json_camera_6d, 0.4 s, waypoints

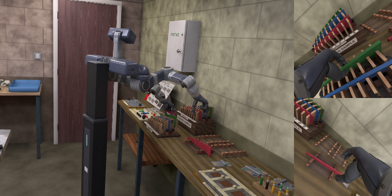R 343 99 1762, -8 97 21, 92 -2 40, 63, tips 15 8 124, 24 86 125, 6 86 125, -10 41 66, -21 39 59. L 177 138 2173, -1 99 14, -94 3 -33, 18, tips 15 -31 124, 24 -63 126, 6 -66 125, -10 -41 64, -22 -39 58. Base. Camera 710, 7 -97 -22
{"right": {"position": [0.343, 0.099, 1.762], "rotation": [-0.390, -0.227, 0.892, 0.917, -0.015, 0.398], "gripper": 0.063, "thumb": [0.015, 0.008, 0.124], "index": [0.024, 0.086, 0.125], "middle": [0.006, 0.086, 0.125], "ring": [-0.010, 0.041, 0.066], "little": [-0.021, 0.039, 0.059]}, "left": {"position": [0.177, 0.138, 2.173], "rotation": [0.328, 0.141, -0.934, -0.944, 0.035, -0.327], "gripper": 0.018, "thumb": [0.015, -0.031, 0.124], "index": [0.024, -0.063, 0.126], "middle": [0.006, -0.066, 0.125], "ring": [-0.010, -0.041, 0.064], "little": [-0.022, -0.039, 0.058]}, "base": [0.000, 0.000, 0.000]}

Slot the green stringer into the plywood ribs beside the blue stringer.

{"right": {"position": [0.343, 0.099, 1.762], "rotation": [-0.391, -0.227, 0.892, 0.917, -0.015, 0.398], "gripper": 0.063, "thumb": [0.015, 0.008, 0.124], "index": [0.023, 0.086, 0.125], "middle": [0.006, 0.086, 0.125], "ring": [-0.010, 0.041, 0.065], "little": [-0.022, 0.039, 0.059]}, "left": {"position": [0.168, 0.120, 2.163], "rotation": [0.332, 0.080, -0.940, -0.943, 0.019, -0.331], "gripper": 0.017, "thumb": [0.015, -0.031, 0.124], "index": [0.024, -0.063, 0.125], "middle": [0.007, -0.063, 0.126], "ring": [-0.010, -0.040, 0.065], "little": [-0.022, -0.039, 0.059]}, "base": [0.000, 0.000, 0.000]}
